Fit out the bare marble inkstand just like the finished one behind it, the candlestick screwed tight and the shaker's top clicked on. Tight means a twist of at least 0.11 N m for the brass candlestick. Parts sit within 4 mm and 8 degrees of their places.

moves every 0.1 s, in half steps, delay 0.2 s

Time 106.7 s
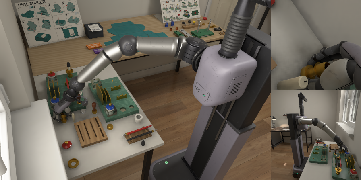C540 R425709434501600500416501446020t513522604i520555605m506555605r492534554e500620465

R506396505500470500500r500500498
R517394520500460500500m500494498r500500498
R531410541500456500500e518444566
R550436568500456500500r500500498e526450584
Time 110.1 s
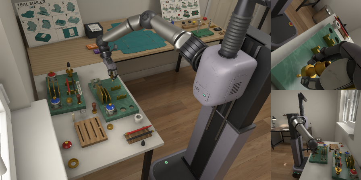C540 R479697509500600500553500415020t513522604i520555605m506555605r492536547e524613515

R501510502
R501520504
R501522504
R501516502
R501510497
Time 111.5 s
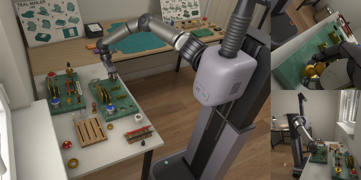C540 R478703510500600500551500414019t512523604i520554605m505554605r492536547e523616515

R501498496500602500500e535448519
R501498496498608501500e518432499
R501498497500616500500e504420480
R500498500500624500500e501420470
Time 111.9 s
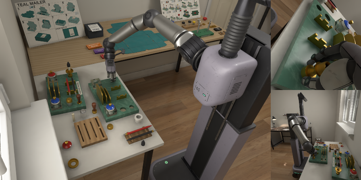C540 R478703509500600500498500400018t511522605i521553605m505554605r492536547e529608519

R500498500500626500500e504432474
R501498502502620499500t504523492e518452490
R501498504502594499500
R503498501502568499500e536490520
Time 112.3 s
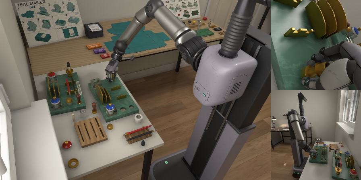C540 R478703509499600499424499435018t511522605i521553605m505554605r492536547e530595515

R502498499500552500500
R502498499500548500500e500488494
R502498499499550498500e464476459
R502498499499562498500e422464409
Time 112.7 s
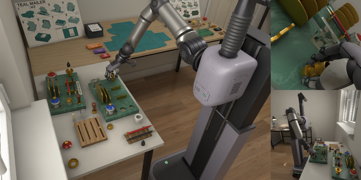C540 R478703509499600500406499465018t512523604i521553605m505554606r492536547e535594517

R502498499502576499500e397468369
R502500499502584499500e393482344
R501500497503584501500e409500342
R502500499501580502500e426516341
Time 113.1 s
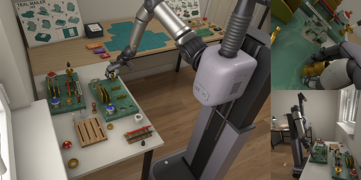C540 R478703510501600499400501505018t513523604i521554606m505555606r492536547e519588497

R502500499500578500500e434540313
R504500499500582500500e449568286
R503502497500588500500
R503502497500598500500
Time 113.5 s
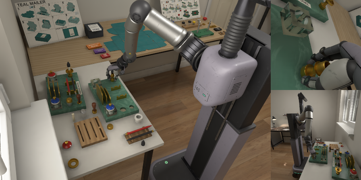C540 R478703510500600500415501552018t513523604i521554606m505554606r492536547e507593465

R503502497500610500500
R503502497500618500500t503521492i497488496m499488495
R503502497500624500500e495496525
R503502497500626500500e489484572
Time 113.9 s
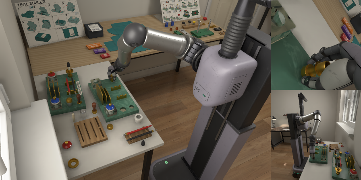C540 R478703510500600499470501595018t513524604i521554606m505554605r492536547e506601446

R504500499502628499500e486488611
R501500497499626498500e488500631
R501500497499626498500e494518644
R501500497498626501500e502534648
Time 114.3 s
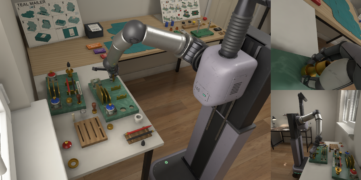C540 R478703510499600501538500593018t514523604i520555606m504554605r492536547e505599461

R501500497498628501500e511548645
R501500497498628501500t500521493m501490496e521558636
R502500499498628501500e532566630
R502500499498628501500e544566622
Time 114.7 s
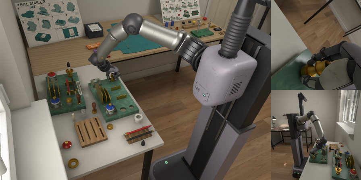C540 R478703509500600501592500539018t515523604i520555606m504553605r492536547e506606485

R503500501499628503500e552560614
R503498501499614503500t499515496i499492498m499494498e555546596
R503498501498576501500t500504499i500499500m500499500
Rt501500500i500502500m500501500
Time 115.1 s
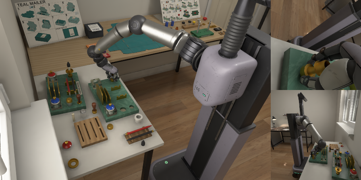C540 R478703509501600501593500463018t514522605i520554605m506553605r492536547e514616505

R500500500t501499500i500504500m500503500
R500500500499502503500t501498500i500505500m500504500
Rt501496499i500506500m500506500r500500501
Rt500494500i500506500m500507500r500499504
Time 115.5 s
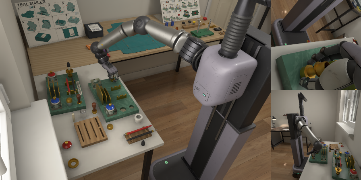C540 R479703509501600500582499443023t514519605i520556605m505555605r492536547e516618508

Rt499497500r500498505
Rr500498505
Rr500499504
Rr500500503
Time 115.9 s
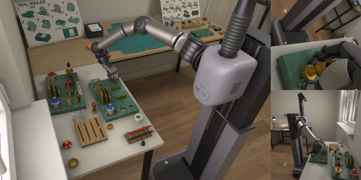C540 R479703509500600500582500442035t514515605i520563605m505562605r492534551e516617508

hold
hold
R502498499500456500500t499500500e495502491
R502498499500412500500
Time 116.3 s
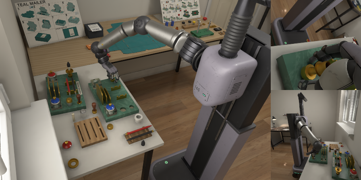C540 R478703509500600500582500442035t513515605i520563605m505563605r492534555e516617508

R501498497500380500500
R501498497502372499500
R501496497502370499500
R502496499500372500500e501456489
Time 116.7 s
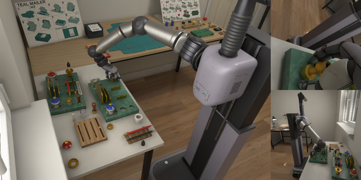C540 R479703510500600500600500502035t513515605i520563605m505563605r492534555e514615505

R502498499500372500500
R500498500500372500500
R502498499500372500500e518450505
R502496499500372500500
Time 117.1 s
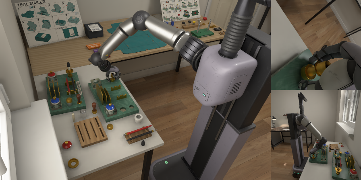C540 R479703510500600500568500573035t513515605i520563605m505563605r492534555e515607504

R502496499501372502500
R501498497501372502500
R501498497500372500500
R501498497502372499500
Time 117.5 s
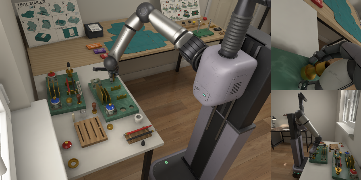C540 R478703510500600500494500600035t513515605i520563605m505563605r492534555e519598505

R499498498502372499500
R501498497500372500500
R502498499500372500500
R504498499500376500500
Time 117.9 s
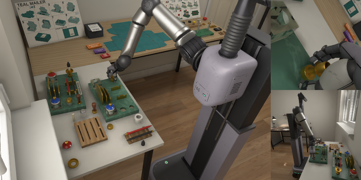C540 R478703510500600500424500565035t513515605i520563605m505563605r492534555e525591508

R506500498500400500500e551514551
R504500499500426500500
R501500497502446499500
R499500498502454499500
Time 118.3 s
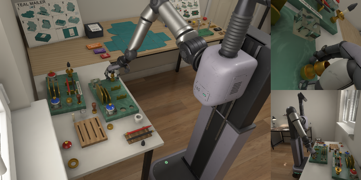C540 R479703510500600499400500506035t513515605i520563605m505563605r492534555e535592516

R499498498503456501500
R500498500500456500500
R500498500500454500500e490504495
R502500499502452499500
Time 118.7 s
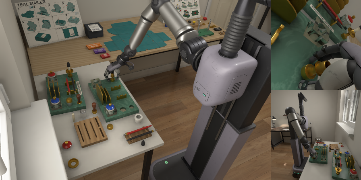C540 R478703510499600500402499478035t513515605i520563605m505563605r492534555e535593517

R503500497500452500500e458498467
R503500495499452498500
R502500493499450498500
R501500496500428500500
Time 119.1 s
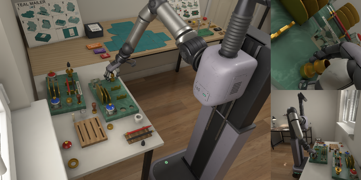C540 R478703510499600500413500451035t513515605i520563605m505563605r492534555e530593513

R501500497500402500500e455536476
R501500497500382500500
R504500499501374497500e441556459
R504498501501370497500e427564434
